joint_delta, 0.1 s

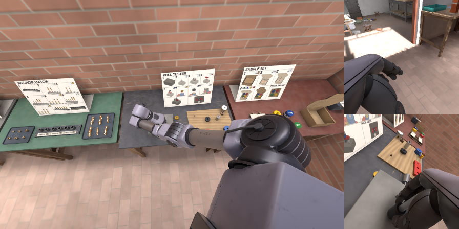R joints 35 -2 33 -19 -101 153, 462 -328 891, 0 -1 -100, -86 -50 0, 18, tips 14 31 124, 22 65 126, 5 63 125, -12 59 122, -31 60 110. L joints -39 9 134 144 87 -52, 230 327 981, 50 12 -86, 35 -94 7, 96, tips 15 12 123, 26 -105 124, 5 -106 125, -16 -106 122, -40 -102 103. Torso joints 655. Base. Head -59 63. Camera 192 -54 1748, 23 -39 -89, -86 -51 0

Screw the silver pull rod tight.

R553514414561508579486t500504499i500497500m500499499r500500500l500500500 L501500500500501499500 B500500500 E500500
